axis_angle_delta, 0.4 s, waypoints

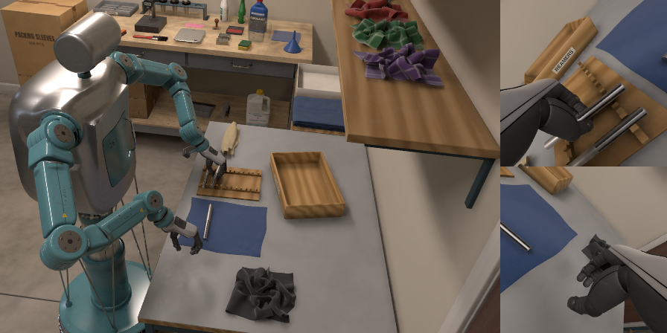R 405 -211 887, 0 0 -100, 100 7 0, 30, tips 15 24 125, 21 69 125, 4 70 126. L 413 249 828, -1 0 -100, -100 -5 1, 0, tips 15 -44 122, 21 -54 125, 4 -52 124. Base. Camera 673 -1177 1960, -7 80 -59, 99 13 6

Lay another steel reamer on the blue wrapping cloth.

right position: 0.0 0.0 0.0; gripper: 3.0; thumb: 0.0 0.0 0.0; index: 0.0 -0.1 0.0; middle: 0.0 0.0 0.0
left position: 0.1 -0.1 1.7; thumb: 0.0 0.2 0.1; index: 0.0 0.3 0.0; middle: 0.0 -0.1 0.1
base: 0.0 0.0 0.0
